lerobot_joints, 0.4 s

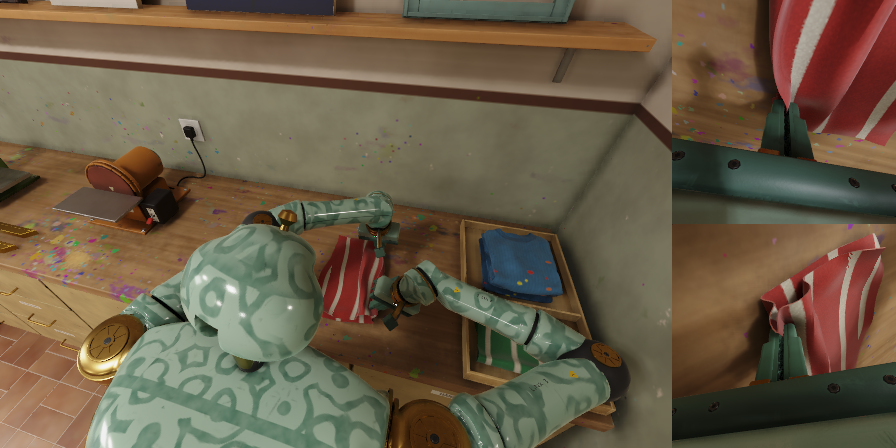R joints 99 58 -91 131 -114 68 -126, 438 -123 27, 15 48 -87, -5 88 48, 2. L joints 111 -14 -109 44 121 -82 -97, 643 -98 32, 29 -6 -95, 0 100 -7, 3. Torso joints 218. Base. Camera -17 -161 738, 70 22 -68, 28 -96 -1
{"right_j1.pos": 99.1, "right_j2.pos": 57.5, "right_j3.pos": -90.8, "right_j4.pos": 130.9, "right_j5.pos": -114.4, "right_j6.pos": 68.1, "right_j7.pos": -125.6, "right_grip.pos": 2, "left_j1.pos": 111.2, "left_j2.pos": -14.4, "left_j3.pos": -108.6, "left_j4.pos": 44.1, "left_j5.pos": 120.8, "left_j6.pos": -81.8, "left_j7.pos": -97.3, "left_grip.pos": 3, "t1.pos": 217.8, "forward.pos": 0.0, "left.pos": 0.0, "turn_left.pos": 0.0}

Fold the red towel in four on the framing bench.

{"right_j1.pos": 103.6, "right_j2.pos": 54.1, "right_j3.pos": -93.1, "right_j4.pos": 131.1, "right_j5.pos": -118.4, "right_j6.pos": 76.5, "right_j7.pos": -124.6, "right_grip.pos": 22, "left_j1.pos": 110.3, "left_j2.pos": -16.9, "left_j3.pos": -108.2, "left_j4.pos": 40.2, "left_j5.pos": 120.9, "left_j6.pos": -82.5, "left_j7.pos": -98.3, "left_grip.pos": 22, "t1.pos": 217.8, "forward.pos": 0.0, "left.pos": 0.1, "turn_left.pos": 0.0}
